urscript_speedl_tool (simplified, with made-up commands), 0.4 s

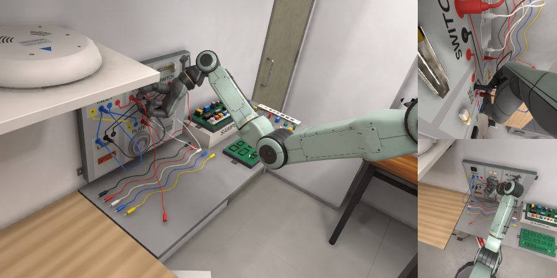R -168 503 914, -96 5 -29, 8 99 -7, 0, tips 22 42 129, 25 66 131, 8 53 79, -13 51 70. Base. Camera 790, 7 55 83, 99 -13 0

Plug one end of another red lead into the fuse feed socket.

speedl(in_tool([0.005, -0.001, 0.004, 0.00, 0.00, 0.00]), a=5)
rq_move(255)
set_thumb([-0.001, 0.007, -0.005])
set_index([0.000, -0.005, -0.002])
set_middle([0.000, 0.001, -0.003])
set_ring([0.000, 0.002, -0.004])
set_base([0.000, 0.000, 0.000])
